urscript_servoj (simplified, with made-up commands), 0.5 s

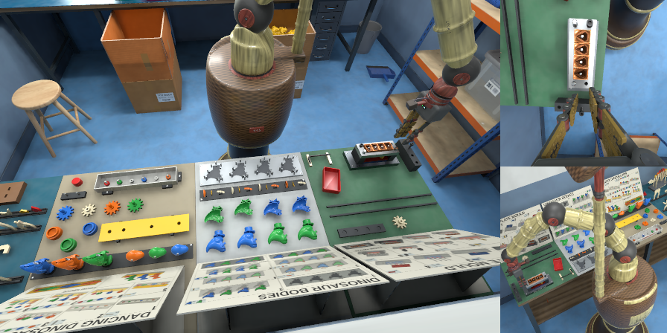R joints -58 31 31 79 0 40 -36, 360 531 118, -1 -2 -100, -100 -8 1, 24. Torso joints 282. Base. Camera 877 -134 800, -56 10 -83, 14 99 2
servoj([-1.0169, 0.5382, 0.5435, 1.3747, -0.0046, 0.7037, -0.6324])
rq_move(209)
set_torso([0.282])
set_base([0.000, 0.000, 0.0000])

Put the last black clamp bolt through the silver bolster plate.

servoj([-1.0584, 0.6665, 0.4809, 1.2230, 0.0015, 0.7794, -0.6303])
rq_move(202)
set_base([0.000, 0.000, 0.0002])
